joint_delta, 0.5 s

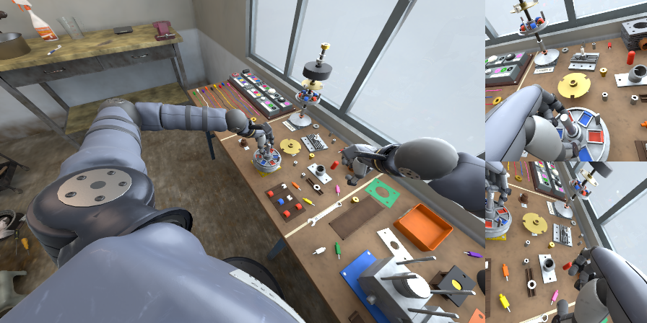R joints 86 37 -87 114 57 -70 58, 521 -49 974, 0 0 -100, 91 42 0, 25, tips 16 19 106, 16 75 108, 6 43 74, -10 40 66, -22 39 59. L joints 66 65 -82 111 54 -42 64, 541 220 884, 0 -35 -94, -100 1 -1, 25, tips 15 -19 124, 15 -75 125, 6 -44 74, -10 -41 65, -22 -39 60. Torso joints 680. Base. Head 35 52. Camera 111 44 1384, 50 36 -79, 58 -81 0

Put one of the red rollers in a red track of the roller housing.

R505516505507511500490501t500499500i500500500m500500500r500500500l500500500 L514496504513494465504494t500496500i500505500m500500500r500501501l500500500 B500500500
